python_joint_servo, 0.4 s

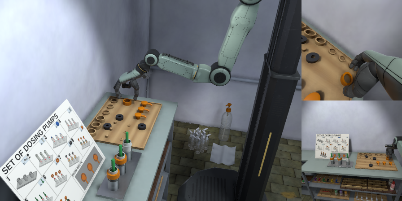R joints 1 4 100 -2 -68 3, 612 8 53, 0 0 -100, 100 -6 0, 67, tips 19 13 149, 31 99 150, 8 99 150, -13 48 79. Torso joints 742. Camera 267 1446 883, 13 -86 -50, -98 -17 4
arm.servo_j([0.012, 0.077, 1.745, -0.028, -1.179, 0.045])
arm.gripper.move(0.067)
arm.move_thumb(0.019, 0.013, 0.149)
arm.move_index(0.031, 0.099, 0.150)
arm.move_middle(0.008, 0.099, 0.150)
arm.move_ring(-0.013, 0.048, 0.079)
torso.move(0.742)

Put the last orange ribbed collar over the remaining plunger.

arm.servo_j([0.010, 0.073, 1.729, -0.034, -1.156, 0.049])
arm.gripper.move(0.062)
arm.move_thumb(0.019, 0.017, 0.149)
arm.move_index(0.031, 0.096, 0.150)
arm.move_middle(0.008, 0.095, 0.150)
